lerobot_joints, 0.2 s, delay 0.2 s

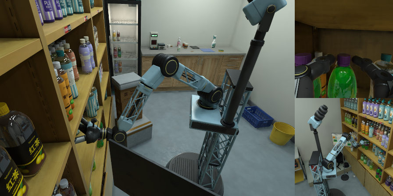R joints -41 52 7 91 19 -69 73, 814 641 1235, 88 43 21, 44 -90 0, 38, tips 0 -32 176, 30 124 157, 0 28 178, -30 125 157. Torso joints 611. Base. Camera 274 1145 1832, 19 -83 -52, -97 -24 3
{"j1.pos": -40.8, "j2.pos": 52.4, "j3.pos": 7.1, "j4.pos": 91.3, "j5.pos": 18.8, "j6.pos": -69.0, "j7.pos": 73.1, "grip.pos": 25, "thumb_x.pos": 0.0, "thumb_y.pos": -32.4, "thumb_z.pos": 176.0, "index_x.pos": 30.3, "index_y.pos": 124.3, "index_z.pos": 156.9, "middle_x.pos": 0.0, "middle_y.pos": 28.4, "middle_z.pos": 178.1, "ring_x.pos": -30.3, "ring_y.pos": 124.7, "ring_z.pos": 156.8, "t1.pos": 611.2, "forward.pos": 0.0, "left.pos": 0.0, "turn_left.pos": 0.0}

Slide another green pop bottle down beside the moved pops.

{"j1.pos": -40.8, "j2.pos": 52.4, "j3.pos": 7.1, "j4.pos": 91.4, "j5.pos": 18.8, "j6.pos": -69.0, "j7.pos": 73.1, "grip.pos": 8, "thumb_x.pos": 0.0, "thumb_y.pos": -23.8, "thumb_z.pos": 175.9, "index_x.pos": 30.3, "index_y.pos": 123.7, "index_z.pos": 157.3, "middle_x.pos": 0.0, "middle_y.pos": 21.9, "middle_z.pos": 178.1, "ring_x.pos": -30.3, "ring_y.pos": 124.7, "ring_z.pos": 156.8, "t1.pos": 611.2, "forward.pos": 0.0, "left.pos": 0.0, "turn_left.pos": 0.0}
